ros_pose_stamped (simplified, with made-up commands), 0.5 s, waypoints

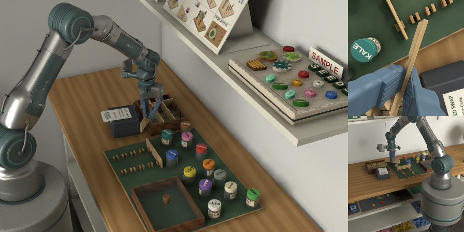R 574 -165 119, -1 0 -100, -16 99 0, 4. Base. Camera -811 -1006 1201, 74 39 -56, 47 -88 1
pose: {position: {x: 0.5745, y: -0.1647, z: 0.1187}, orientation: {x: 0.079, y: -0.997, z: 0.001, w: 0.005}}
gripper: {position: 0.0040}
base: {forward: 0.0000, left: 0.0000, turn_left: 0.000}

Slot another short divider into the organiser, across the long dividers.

pose: {position: {x: 0.6868, y: -0.1399, z: 0.1187}, orientation: {x: -0.211, y: -0.977, z: -0.003, w: 0.002}}
gripper: {position: 0.0000}
base: {forward: 0.0002, left: 0.0001, turn_left: 0.000}
